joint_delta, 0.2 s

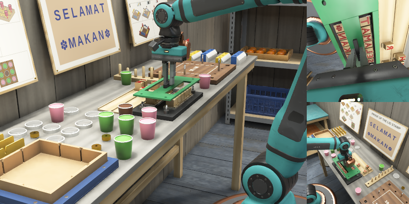R joints 15 -20 126 0 74 78, 427 -100 88, 1 0 -100, 100 -7 1, 12. Camera -34 1165 455, 36 -88 -31, -93 -38 -1

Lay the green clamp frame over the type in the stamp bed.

R501501504500496500494
